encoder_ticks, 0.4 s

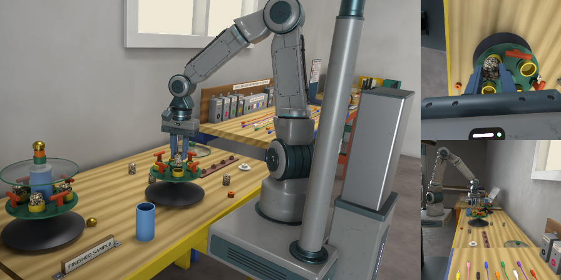R joints 34 9 48 128 -9 46 -88, 411 65 183, 0 1 -100, 95 30 0, 27. Torso joints 460. Base. Camera -296 884 570, 56 -78 -29, -80 -60 7
2440,2153,2596,3504,1944,2572,1046,27,460,0,0,2048

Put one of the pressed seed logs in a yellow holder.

2429,2195,2571,3500,1898,2549,1065,24,460,0,0,2048
